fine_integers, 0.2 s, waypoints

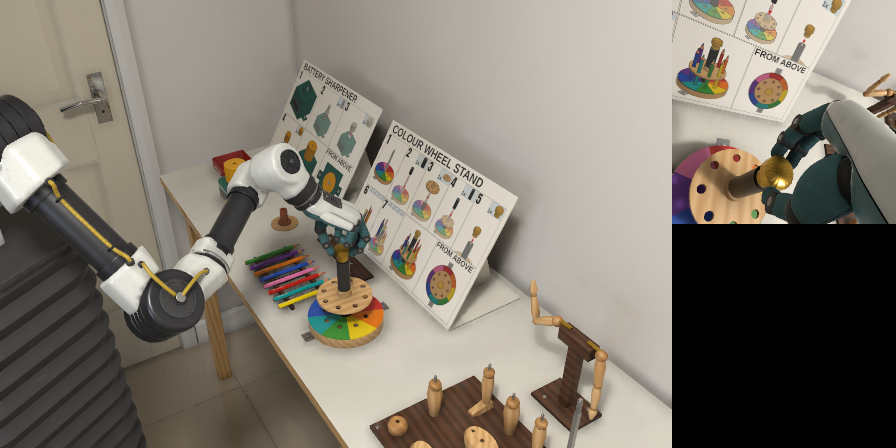R 419 -484 987, 1 1 -100, 57 -82 0, 25, tips 16 27 124, 24 68 125, 6 66 124, -10 43 56, -22 42 51. Base. Camera -478 -1055 1746, 70 45 -55, 52 -86 -5
41864,-48415,98737,-29929,-9424,-112,2515,1574,2691,12374,2364,6780,12491,580,6632,12405,-1010,4280,5567,-2174,4205,5073,0,0,0

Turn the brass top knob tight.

42070,-48102,98774,-31388,-103,67,1077,1803,4294,11976,2267,5865,12288,581,6115,12302,-952,4154,5640,-2103,4122,5148,50,57,-1
